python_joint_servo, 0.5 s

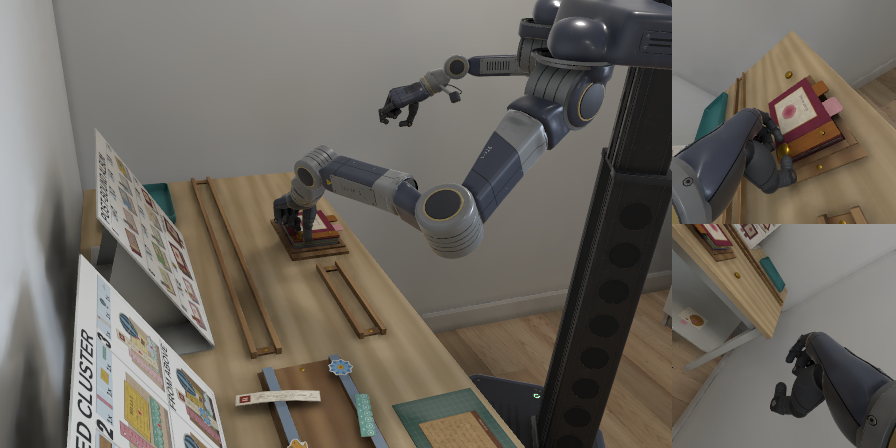R joints 105 75 -101 110 82 -33 -36, 436 -395 141, 33 -17 -93, 83 53 20, 20, tips 16 23 106, 17 72 107, 6 44 74, -10 40 66, -21 39 59. L joints 47 56 -84 77 73 -54 -29, 551 143 32, 1 0 -100, -61 79 -1, 13, tips 17 -27 106, 17 -67 108, 6 -44 74, -10 -40 66, -21 -39 59. Torso joints 590. Base. Camera 235 1258 639, 19 -88 -44, -97 -23 4
right.servo_j([1.839, 1.316, -1.769, 1.917, 1.425, -0.584, -0.623])
right.gripper.move(0.020)
right.move_thumb(0.016, 0.023, 0.106)
right.move_index(0.017, 0.072, 0.107)
right.move_middle(0.006, 0.044, 0.074)
right.move_ring(-0.010, 0.040, 0.066)
right.move_little(-0.021, 0.039, 0.059)
left.servo_j([0.813, 0.978, -1.466, 1.340, 1.269, -0.934, -0.512])
left.gripper.move(0.013)
left.move_thumb(0.017, -0.027, 0.106)
left.move_index(0.017, -0.067, 0.108)
left.move_middle(0.006, -0.044, 0.074)
left.move_ring(-0.010, -0.040, 0.066)
left.move_little(-0.021, -0.039, 0.059)
torso.move(0.590)
base.move(0.000, 0.000, 0.000)

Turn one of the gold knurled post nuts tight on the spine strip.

right.gripper.move(0.019)
right.move_index(0.016, 0.072, 0.107)
right.move_little(-0.021, 0.039, 0.060)
left.servo_j([0.798, 0.981, -1.428, 1.414, 1.198, -0.919, -0.336])
left.gripper.move(0.021)
left.move_thumb(0.017, -0.022, 0.106)
left.move_index(0.017, -0.072, 0.108)
left.move_ring(-0.010, -0.040, 0.065)
